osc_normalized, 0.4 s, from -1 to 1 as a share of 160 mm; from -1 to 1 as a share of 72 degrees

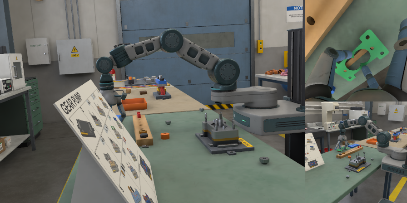R 726 3 881, 0 0 -100, 100 0 0, 43, tips 0 -27 158, 124 0 138, 0 35 158, -124 0 139. Base. Camera 656 1271 1177, -9 -98 -16, -99 10 -6

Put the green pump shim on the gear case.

[0.000, 0.000, 0.000, 0.000, 0.000, 0.000, 0.59, 0.000, 0.040, -0.002, 0.000, 0.000, 0.000, 0.000, 0.000, 0.000, 0.000, 0.000, 0.000, 0.000, 0.000, 0.000]
